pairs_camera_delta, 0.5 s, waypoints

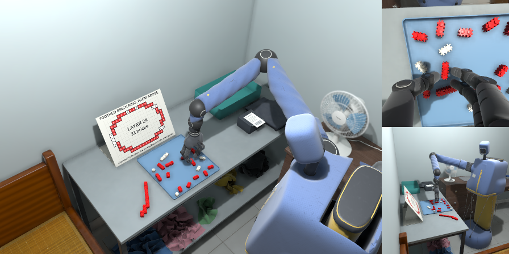R 8 166 1977, -6 74 67, -83 33 -44, 23, tips 0 -24 177, 15 22 178, -15 22 178. Base. Camera 2320, 3 -72 -69

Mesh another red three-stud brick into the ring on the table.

position x=-1 y=+19 z=+18 rotation rx=+0.4 ry=+0.1 rz=-0.1 thumb thumb_x=+0 thumb_y=+0 thumb_z=+0 index index_x=+0 index_y=+0 index_z=+0 middle middle_x=+0 middle_y=+0 middle_z=+0 | base forward=+0 left=+0 turn_left=+0.0
